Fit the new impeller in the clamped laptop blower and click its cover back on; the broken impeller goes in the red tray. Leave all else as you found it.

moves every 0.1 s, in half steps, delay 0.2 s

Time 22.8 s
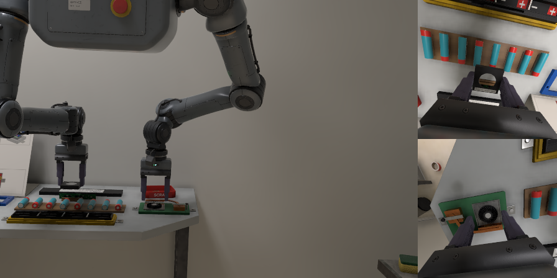C508 R461609639500600500400500493061e527519613 L394603644500600500400500493057e370541558

R598480486e586462476 L605500494
R599494482 L606500492
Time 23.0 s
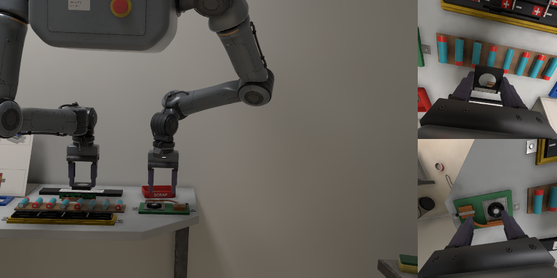C508 R468603638500600501400500493061e533515614 L404603643500600500400500493057e368541561

R595498483 L606500492500498500500
R587500487 L606500492
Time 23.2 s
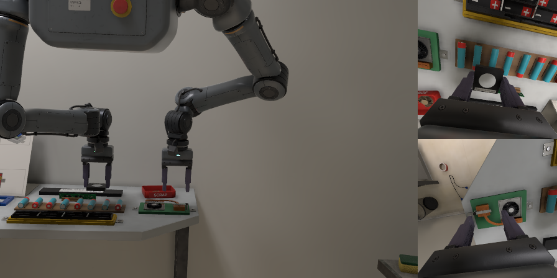C508 R480602636500600501400500493061e543511611 L416603642500600500400500493057e368542566

R577500489 L605500494
R563500490 L600500496
